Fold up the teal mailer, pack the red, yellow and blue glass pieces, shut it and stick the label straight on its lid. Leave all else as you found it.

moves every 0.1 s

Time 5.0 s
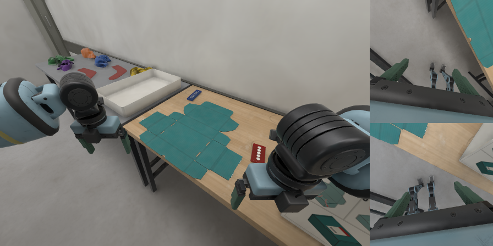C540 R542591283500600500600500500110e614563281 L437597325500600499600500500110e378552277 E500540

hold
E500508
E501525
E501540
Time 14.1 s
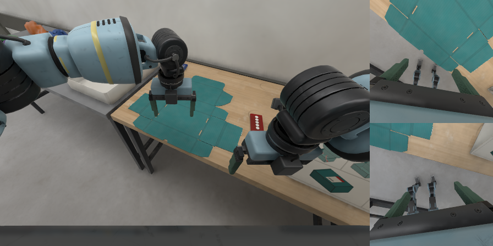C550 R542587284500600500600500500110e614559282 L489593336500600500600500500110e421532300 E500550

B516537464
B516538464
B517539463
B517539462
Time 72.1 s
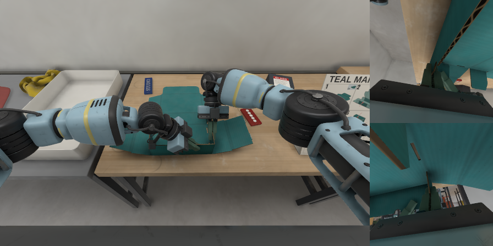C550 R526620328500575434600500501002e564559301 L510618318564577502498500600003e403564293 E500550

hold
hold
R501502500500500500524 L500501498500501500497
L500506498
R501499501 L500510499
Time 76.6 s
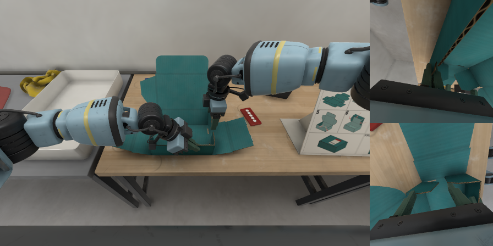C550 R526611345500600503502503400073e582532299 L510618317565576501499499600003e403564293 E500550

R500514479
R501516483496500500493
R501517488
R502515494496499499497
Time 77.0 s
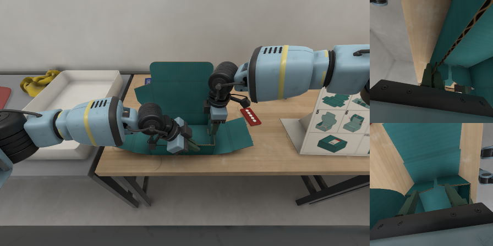C550 R526613340499600503501503400062e585531299 L510618318565576501499499600003e403564294 E500550

R502514496496499499500
hold
hold
R501513494
R501513490 L500511502499499501521
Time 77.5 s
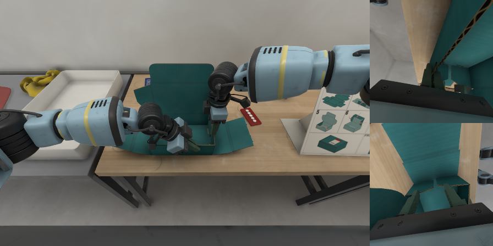C550 R526613339500600502502502400061e586531298 L510618317565576501499499600003e403564293 E500550

R501513489 L499507501
L498499500
L488478500
L475468500
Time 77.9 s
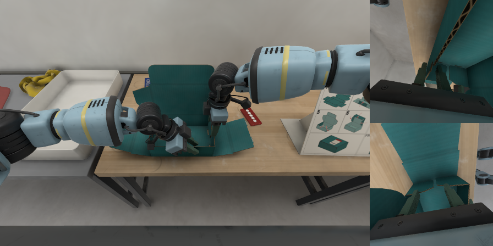C550 R526613337500600501502501400061e586530298 L508616317564577501498500600024e400563292 E500550

L469471499503506501500e474479491
L469480499506512503504
L468487498508515504500
L467489498508516504504
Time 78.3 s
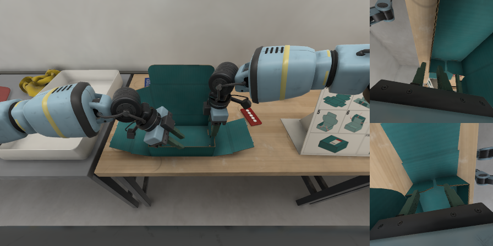C550 R526612337500600501502501400061e586530298 L494606316562579499513492599028e390555288 E500550

L465492498508516504500
L465493499508516503500
L465496499508515503500
L465498500508515504504
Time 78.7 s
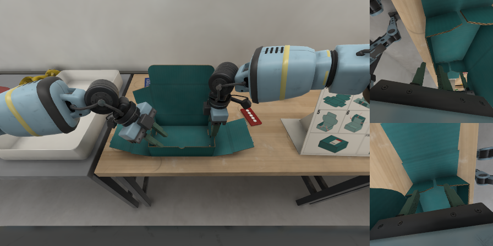C550 R526612337500600501502501400061e586531298 L479603315557582495536481592028e380553281 E500550

L465499501508516504500
L465499502509516504500e483493484
L464499504508515504500e485493485
L464499506508515504503e487495486
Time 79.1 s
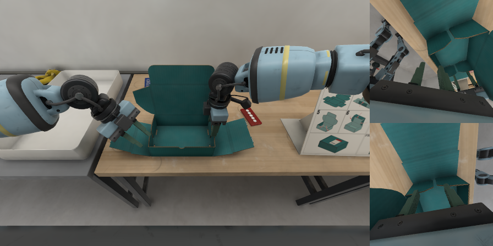C550 R526613337500600501502501400062e586531298 L464602316551586494557472578032e374551274 E500550

L464501506508516503500e488497486
L465501507508516503500
L466500509508515504500
L467500509509515504504
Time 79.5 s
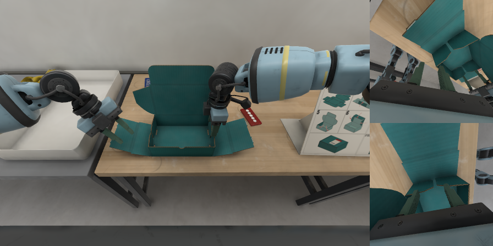C550 R526613337500600501502501400061e586531298 L448602319545589493574467559035e369550269 E500550

L467502511509516504500
L466504513508516504500
L465506518508516504500
L464508521509515504503
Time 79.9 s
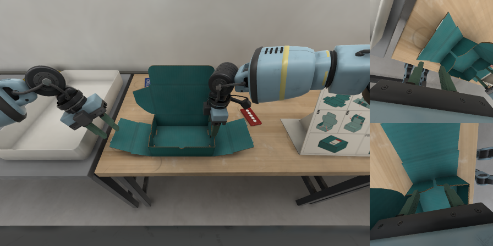C550 R526613337500600501502501400061e586531298 L433603325539592495587465535039e366550266 E500550

L465512523509515504500
L469515522508515503500e502501503
L478517517508515503500
L487521512508514504500
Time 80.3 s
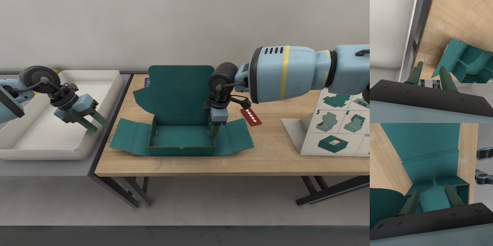C550 R526613337500600501502501400061e586531298 L420609333534594499594467510042e367551266 E500550

L497533506505509503500
L505540502
L506528501
L503510501
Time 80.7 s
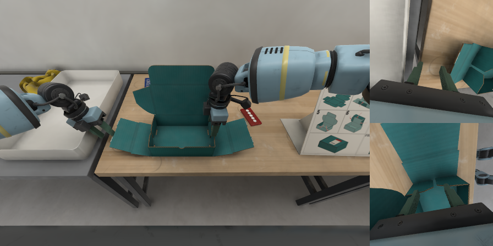C550 R526613337500600501502501400061e586531298 L420623335531595500595469501042e369556267 E500550

hold
L500500500
L502499500500500499500
L513495499500500494500
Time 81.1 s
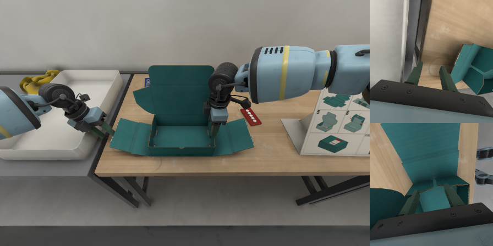C550 R526613337500600501502501400061e586531298 L421623335533595501595467501042e369556267 E500550

L526489499500501489508
L536478500500501487500
L542469500500500487519e503495506
L538471501500500491500
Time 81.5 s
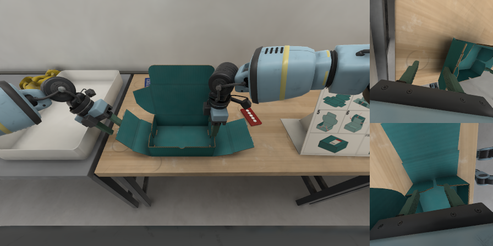C550 R526612337500600501502501400061e586530298 L436612334549587501587451501062e369556269 E500550

L533479501500500497513
L532487501
L532492501500500500503
L532496501
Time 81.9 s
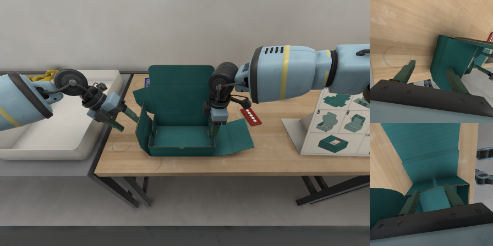C550 R526612337500600501502501400061e586530298 L450606335550586500586450501078e373554274 E500550

L532499501
L531504501
L527508500
L523510500500500503500e515499513
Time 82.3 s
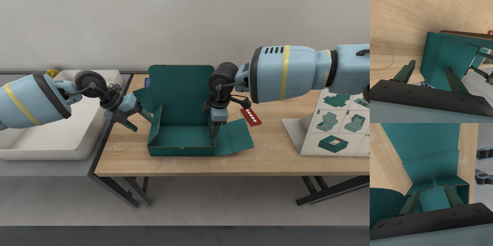C550 R526612337500600501502501400061e586531298 L462608335550587501587450501077e380556280 E500550

L520509501500500506500
L515508501500500509500
L508508500500500510500
L505507501500500510500
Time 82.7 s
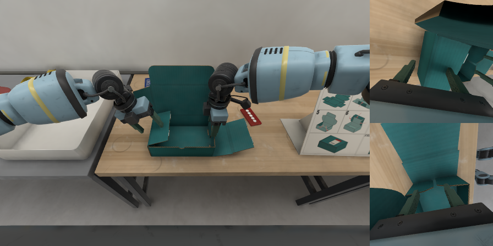C550 R526613337500600501502501400061e586531298 L467612335539592501592461501078e386554286 E500550

L504508501500500511495
L503509503502500513500
L501510504505499514495
L501510505506499515500
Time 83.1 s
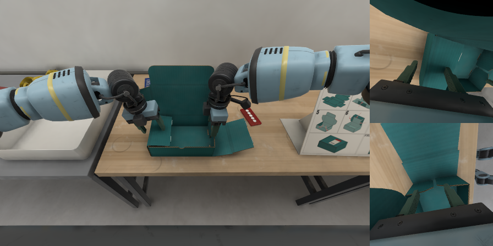C550 R526613337500600501502501400061e586531298 L468615336521598505598479500068e393552290 E500550

L501509506506499515494
L501509506506499514500
L501510507507499513494
L502512510512499509500
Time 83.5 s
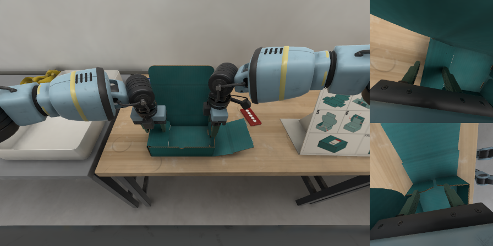C550 R526613337500600501502501400061e586531298 L469619338501599515600498500056e401550295 E500550

L502514513516499504494
L502515513518499501500
L502515513518500500493
L500512511515500500500
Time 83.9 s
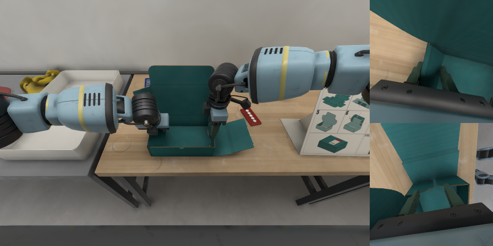C550 R526613337500600501502501400061e586531298 L470624343500592540600500501043e401553295 E500550

L497509508511500500493e496504498
L494506505506500500500
L492503503502500500493
L491501502
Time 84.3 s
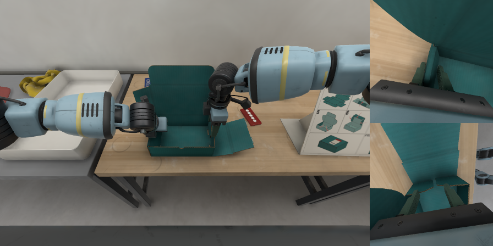C550 R526613337500600501502501400061e586531298 L468626345500588547600499501030e399554294 E500550

R501511496 L491500501500500500493
R501500495
R500487494e502488497 L494501502500499502493
R501478494501496501500
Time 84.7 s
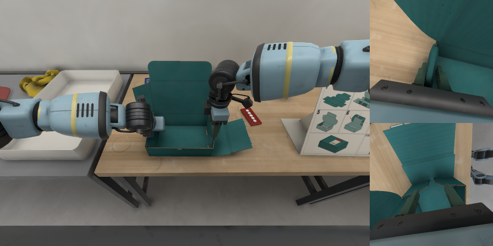C550 R526609335500600500503500400062e586529297 L466626345501588547600499500023e397554292 E500550

R504476494502490502497 L499501500
R511485491502486502500 L500502499499499501493
R516492490502484502500
R521496490503483503500 L500501500500500502493
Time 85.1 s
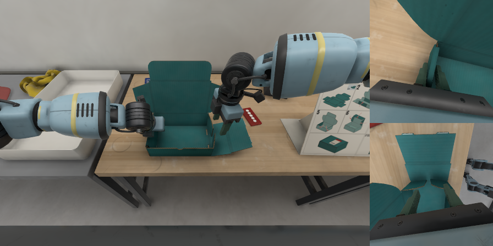C550 R531603331496600503524504403059e594525293 L466626345501588547600498501018e397554292 E500550

R524498491503482503497 L500501500500500502500
R524499494502482503500 L501501500500500502493
R522500497502483503500
R521501499502483503500 L500501500499500501494
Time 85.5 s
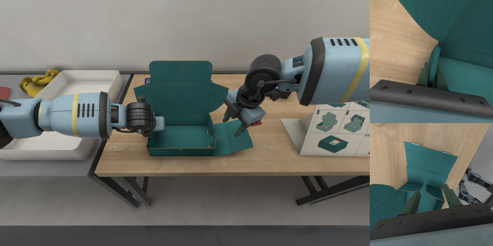C550 R541602329490599506548510413056e607526287 L466626345501588547600499501013e397554293 E500550

R521501500502483502497
R522501501503482502500e519502485 L500502500500500501496
R522500501503482503500
R522500500502483503500
